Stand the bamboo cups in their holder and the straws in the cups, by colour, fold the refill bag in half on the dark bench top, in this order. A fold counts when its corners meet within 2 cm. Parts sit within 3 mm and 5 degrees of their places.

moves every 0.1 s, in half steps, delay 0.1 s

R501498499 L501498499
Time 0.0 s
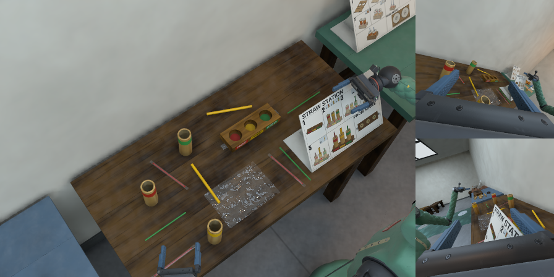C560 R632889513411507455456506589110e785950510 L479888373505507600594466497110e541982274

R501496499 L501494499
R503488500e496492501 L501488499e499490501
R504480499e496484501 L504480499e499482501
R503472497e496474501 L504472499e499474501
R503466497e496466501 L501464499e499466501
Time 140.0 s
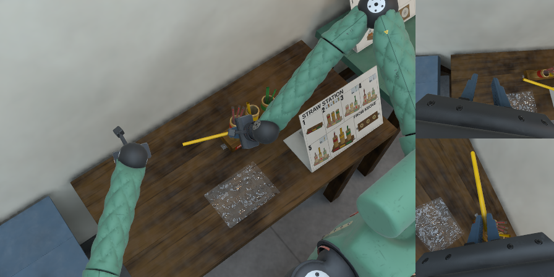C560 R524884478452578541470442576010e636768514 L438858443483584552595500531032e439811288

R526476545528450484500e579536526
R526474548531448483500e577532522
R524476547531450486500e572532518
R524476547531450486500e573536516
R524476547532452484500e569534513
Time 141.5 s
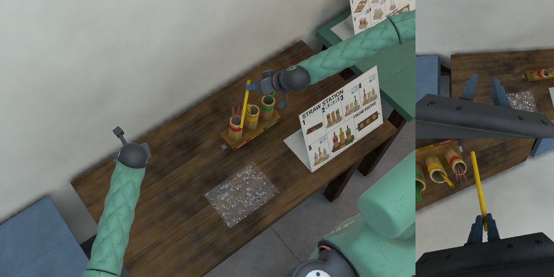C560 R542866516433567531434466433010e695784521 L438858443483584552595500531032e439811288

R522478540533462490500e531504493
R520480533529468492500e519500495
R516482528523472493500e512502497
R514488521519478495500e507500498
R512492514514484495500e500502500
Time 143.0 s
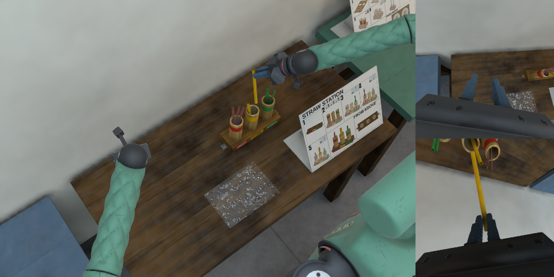C560 R547867528428565525467500406010e707789519 L438858443483584552595500531032e439811288

R504586498e477560517
R504588498e475562516
R504586498e476562514
R504586498e477564513
R504586498e479564511
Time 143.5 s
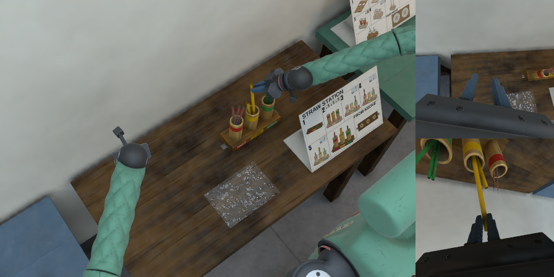C560 R547891528428565525467500406010e704805522 L438858443483584552595500531032e439811288

R504586498e475570509
R504576498e486578505 Le495506519
R504566498e489574501
R504548501
R504534498
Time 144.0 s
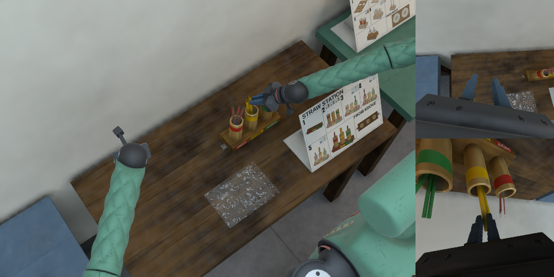C560 R547912528428565525467500406010e702823523 L438858443483584552595500531032e439811288

R503514500e493530499
Re492516501
R503498500
R501498498502500501500
hold
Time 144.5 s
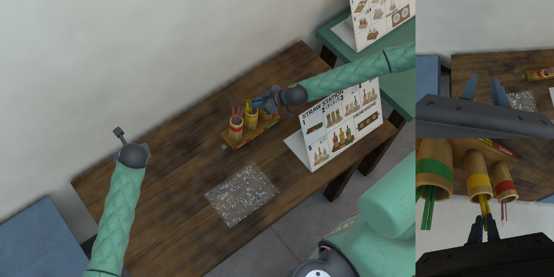C560 R547916528428564525467500406010e703829523 L438858443483584552595500531032e439812288

R503498500
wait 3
R503500500
hold
hold
R503500500500500500522
hold
hold
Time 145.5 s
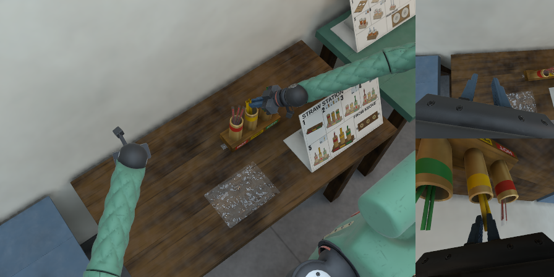C560 R547916528427564525467500406010e703829523 L438858443483584552595500531032e439812288

hold
R503496500
hold
hold
hold
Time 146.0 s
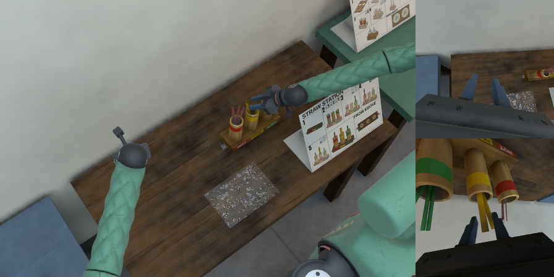C560 R547916528428564525467500406032e703829523 L438858443483584552595500531032e439812288

R526476490500500500512 L503496500500500500512
R549450482
R561420476
R554398469498502499500e547440485
R533390447495508496500e521434493 L504496498e497496518
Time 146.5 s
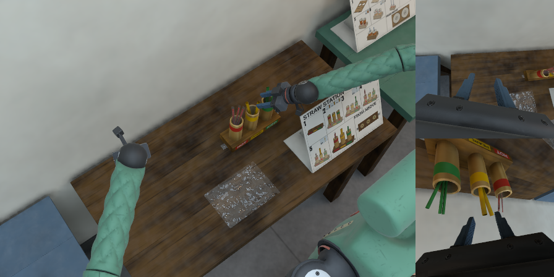C560 R557904525428564526467500406044e713824520 L438858443483584552595500531044e439812288

R508398425492514491500e488444506 L504502501e496496522
R490414406490518487500e449454516 L517522513497498498500
R481428391489520484500 L534544529494494495500
R480458378488524483500 L554572542492492494500
R481480371486526482500 L566586549491492493500
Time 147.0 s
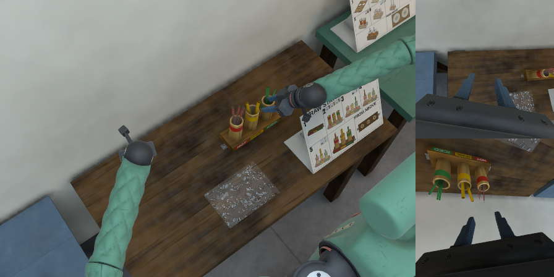C560 R557881502439573531453497412044e710810521 L443865447484586549594499534044e438812293

R482494367486526482500e354480531 L576592549489492494500e488518604
R482498363486526482500e341480526 L580596547489490494500e488520610
R482500363488526483500e333490517 L579596541489490494500e495530608
R484506364488526483500e327500505 L580594537491490495500e502538605
R484522367488524483500e327514495 L585596530491490495500e505542605
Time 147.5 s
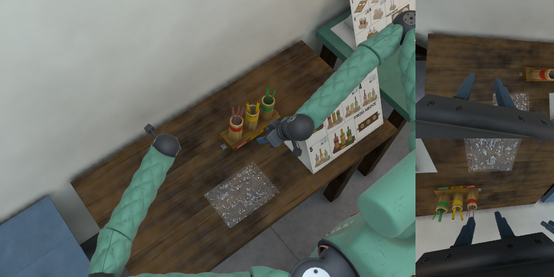C560 R553881467459585533432497427044e673805527 L463892460485591538591497542044e435817317

R484542377488522483500e334534486 L589594529491492495500e508544605
R487572389488520486500e352564479 L593598527491492498500e514552607
R490592414490518490500e389580477 L591592523493492499500e518556597
R497612445493510492500 L598592517494492498500e521560590
R502626474497504498500 L601592513494492498500e526562588
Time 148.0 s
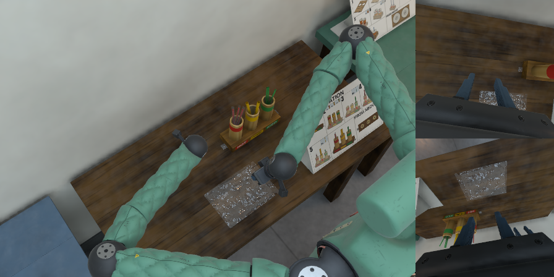C560 R548898438477592531419500441044e631816523 L486918468485594530587498550044e437829342

R506630492 L601590507493492499500e530562586
R504632498 L603588504494492501500e535568583
R501628498500500500500 L598582500496494499500e536568571
R502620497 L590574494497494498500e536564561
R502604497 L579562493498494499500e534556551
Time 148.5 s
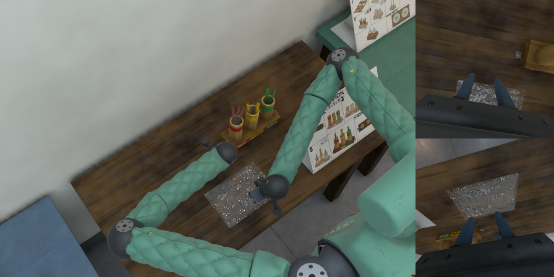C560 R548934437478593531419500442044e625840519 L512942470484596524583500556044e445845363

R503588500 L566550493
R503566500 L552536495500498500500
R503546500 L538524497
R503522500 L520510498500498500500
hold
